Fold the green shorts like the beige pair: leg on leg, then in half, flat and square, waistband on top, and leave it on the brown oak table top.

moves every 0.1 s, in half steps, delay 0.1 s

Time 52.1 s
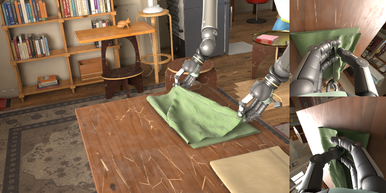C524 R526665648434573481570569520000t500502640i523492640m500517649r477494641e580561724 L579657552437577498428440464000t500506644i523497645m500488648r477495645e606556483

hold
hold
Le518512487
Le534524475
L500498497e540532474
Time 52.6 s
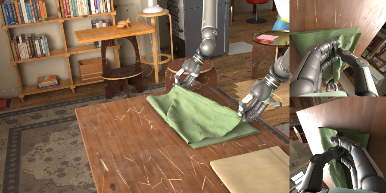C524 R526665648434573481570569520000t500502640i523492640m500517649r477494641e580561724 L579657552437577498428441464000t500506644i523497645m500488648r477495645e607557483

Le544536476
L500498500e548538478
Le548538481
Le543534484
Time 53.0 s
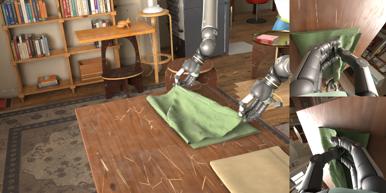C524 R526664648434573481570569520000t500502640i523492640m500517649r477494641e580561724 L579657552437578498428441464000t500506644i523497645m500488648r477495645e616565478

Le547536486
Le548538488
Le550538491
Le550536494
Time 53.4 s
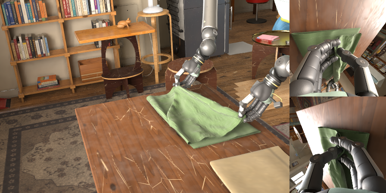C524 R526665648434573481570569520000t500502640i523492640m500517649r477494641e580561724 L579657552437578498428441464000t500506644i523497645m500488648r477495645e626573475

L497496500e551536495
Le548536498
Le547534501
Le547534503
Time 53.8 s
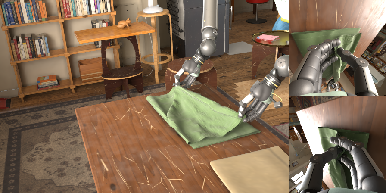C524 R526665648434573481570569520000t500502640i523492640m500517649r477494641e580561724 L579657552437578498428441464000t500506644i523497645m500488648r477495645e637582474

Le549534507
Le547532508
L497496500e549532509
Le548534512
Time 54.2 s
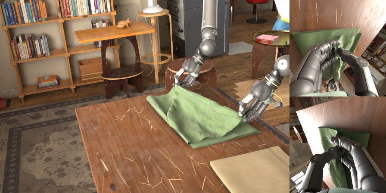C524 R526664648434573481570569520000t500502640i523492640m500517649r477494641e580561723 L579657552437578498428441464000t500506644i523497645m500488648r477495645e647589475

Le548532515
Le546530516
Le547530521
L498498501e548532522
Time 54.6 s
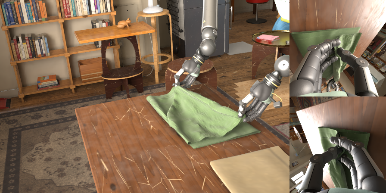C524 R526665648434573481570569520000t500502640i523492640m500517649r477494641e580561723 L579657552437578498428441464000t500506644i523497645m500488648r477495645e657596479

R503500500500500503500 L503500500e540526521
R507504503499500506500 L510508500501500504500
R510506503497500507500 L518514502500500507500
R511508505499500508500 L524518502500498507500
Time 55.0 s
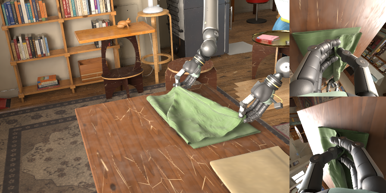C524 R527665648432571480568570520000t500502640i523492640m500517649r477494641e580562723 L580658552435576499429439464000t500506644i523497645m500488648r477495645e665601483

R514510505497500510500e510524500 L528520502500498507500
R515510507495500511500e516530501 L530522501499498508500
R515510507497500512500e513532498 L533524501499500508500
R515510507497500512500e511530495 L532526504499500508500
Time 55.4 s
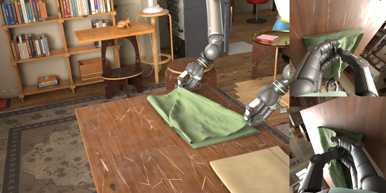C524 R529668649428566478563575519000t500502640i523492640m500517649r477494641e582567723 L585663553431573498433435463000t500506644i523497645m500488648r477495645e668603485

R515510507497500510500e511528495 L531526502499498508500
R512510506497500510500e511528495 L531524502500498507500
R510508507497500510500e508526494 L527520500500498507500
R509506506497500510500e507522493 L523518498499498506500
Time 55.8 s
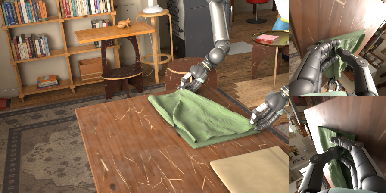C524 R532670650424560477557580518000t500502640i523492640m500517649r477494641e584573722 L591668554427569498437432463000t500506644i523497645m500488648r477495645e673605488

R506504505 L519514499500500503500
R504502505500502503500
hold
Ri500499500
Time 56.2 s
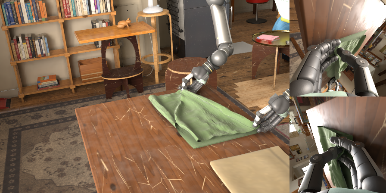C524 R533671651421557476555582517000t500502640i523492640m500517649r477494641e585576721 L594671554426567497438430463000t500506644i523497645m500489648r477495645e675606489

L503498498
Rm500477491
R501498502t500513492i500503501m500479492r500500499 Lt500496498i500499500m500507497r500501500
R504498502t500502499i500509504m500482495r500505503 L504498499t500499500i500497501m500505498r500499501
R505496504t500488504i500517506m500491497r500514505 L507496500t500507501i500491502m500500499r500494501
R508494504t500489504i500513506m500489497r500511505 L510494500t500504501i500495502m500502499r500497501
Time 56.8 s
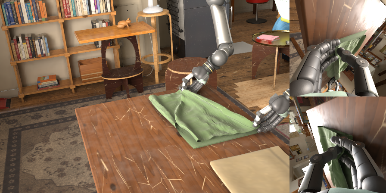C524 R534671651421557477555582517000t500501641i523496642m500517650r477498643e585576721 L594671554426567497438430463001t500507644i523495645m500489647r477494646e675606489

R512494503t500486504i500515505m500492496r500513503 L514494502t500507501i500494501m500499499r500494500
R517494503t500490503i500510503m500492496r500508502 L515494504t500502500i500498500m500500499r500498500
R520494503t500489502i500511501m500497497r500509501 L518494504t500505500i500495500m500496500r500496500
R521494505t500494501i500502500m500498498r500501500 L521494505t500501500i500498500m500499500r500499500
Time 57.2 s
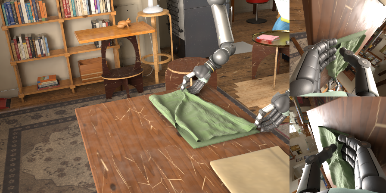C524 R536670652421557477555582517003t500487645i523512647m500509646r477511647e586576722 L597670555426567497438430463006t500513645i523489646m500489646r477489646e677606489

R523492505t500497499i500501499m500504499r500502499 L522492506t500504500i500496500m500496500r500496500
R523492505t500497499i500503499m500509501r500504499 L523492508t500506500i500494500m500493500r500493500
R517492503502500496500t500494499i500507499m500512502r500508500 L518492504500500497500t500509500i500491500m500491500r500491500
R511488502502500489500t500494500i500508500m500511502r500508500 L511490502500502490500
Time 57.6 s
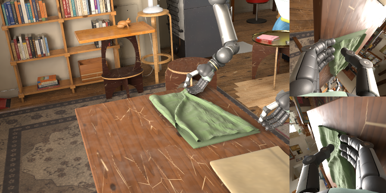C524 R540669653422557477555582517013t500482645i523515647m500513645r477516646e588576723 L601668556426567497438431463016t500518645i523484646m500484646r477484646e679606490

R506484501504500482500t500495500r500505500 L506486501500502483500
R504482499506500481500 L504484502499504481500
R504476499506500478500i500501500m500501500 L500480500499504478500
R502474499507500475500 L498478497500504476500
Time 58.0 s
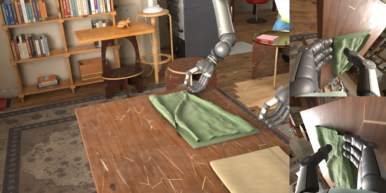C524 R542666653430568479565574519027t500477645i523522647m500522647r477522647e589568727 L603666557435576499429439465027t500523645i523478647m500479646r477478647e679606489

R498470497507500473500 L493474497500504476500
R495468496507500473500 L489472498500504476500
R493470497507500475500 L487474502501504477500e493504500
R492474499508500480500 L487478499500502483500e537512518
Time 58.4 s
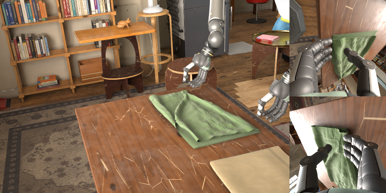C524 R541660653444581483577559523028t500476645i523522647m500522647r477522647e590558732 L601660556450587500418453467027t500524645i523478647m500478646r477478647e673605488

R492476499506500481500 L487478499499502486500e573530553
R492474496504500482500 L488478494498502484500e578544584
R489472495505500479500 L485476489499502481500e540550590
R485470496506500478500 L477474489499504481500
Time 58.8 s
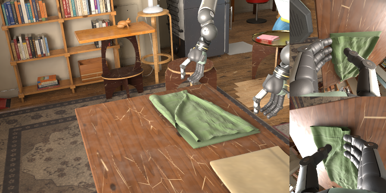C524 R539655652455588486585547525028t500476645i523522647m500522647r477522647e587554730 L598656555462593500412464469027t500524645i523478647m500478646r477478647e685611498

R484472494508500480500 L474476491501504484500
R486476495507500485500e466484477 L480482492499502488500
L493490497
hold
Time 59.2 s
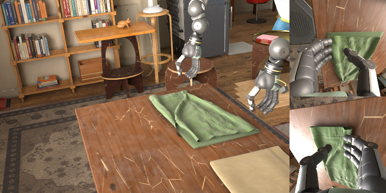C524 R536650652466594490590535527028t500476645i523522647m500522647r477522647e579551726 L593652554472596501408474471027t500524645i523478647m500478646r477478647e682618510

R506498498 L504498499
hold
hold
hold
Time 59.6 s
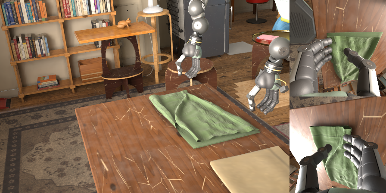C524 R536650652466594490590535527028t500476645i523522647m500522647r477522647e579550725 L594652554472596501408474471027t500524645i523478647m500478646r477478647e681618509

hold
R502498499 L499500498
hold
R500500500
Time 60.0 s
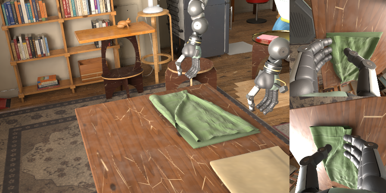C524 R536650652466594490590535527028t500476645i523522647m500522647r477522647e579550725 L593652554472596501408474471027t500524645i523478647m500478646r477478647e681618509

hold
R502498499
L499500498t500501500i500499500m500499500r500499500
L483498497500500497500
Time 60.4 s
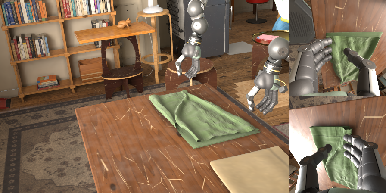C524 R536650652467594490590535527028t500476645i523522647m500522647r477522647e579551725 L593652554472596501408474471027t500524645i523478647m500478646r477478647e680618510

L462498495m500499500r500499500
L444498494500500497500m500499500
L434498491499500496500t500501500i500499500m500499500r500499500e448528557
L431500490500500493500m500499500e446526569
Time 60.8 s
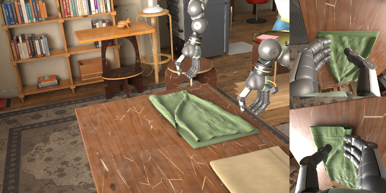C524 R536650652466594490590535527028t500476645i523522647m500522647r477522647e579550725 L583652553475597501407476471029t500524645i523477647m500477646r477477647e674622516

L430502489500500493500t500501500i500499500m500499500r500499500e443520571
L427502488498500494500t500501500i500499500m500499500r500499500e440512568
L426504489498500494500t500501500i500499500m500499500r500499500e436506561
L427506488500500493500t500501500i500499500m500499500r500499500e431500555
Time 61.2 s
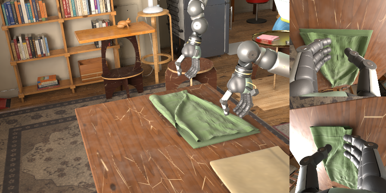C524 R536650652466594490590535527028t500476645i523522647m500522647r477522647e579551725 L568653551480598500406481471031t500525645i523476647m500476647r477476647e662626531

L430510489500500493500t500501500m500499500r500499500e434496545
L436512490498500494500t500502500i500499500m500499500r500499500e436492538
L440512492498500494500t500501500m500499500e439490532
L447514491501500494500t500502500i500499500m500498500r500499500e442486522
